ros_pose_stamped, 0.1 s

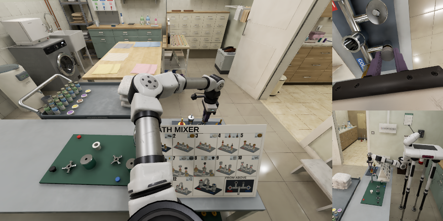R 782 -228 941, 0 0 -100, 100 -1 0, 29. Base. Camera 254 -1 1462, 75 0 -66, 0 -100 0
pose: {position: {x: 0.7823, y: -0.2280, z: 0.9412}, orientation: {x: 0.712, y: 0.702, z: -0.002, w: 0.002}}
gripper: {position: 0.0286}
base: {forward: 0.0000, left: 0.0000, turn_left: 0.000}

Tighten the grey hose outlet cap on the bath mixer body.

pose: {position: {x: 0.7826, y: -0.2272, z: 0.9412}, orientation: {x: 0.865, y: 0.501, z: -0.002, w: 0.001}}
gripper: {position: 0.0208}
base: {forward: 0.0000, left: 0.0001, turn_left: 0.000}
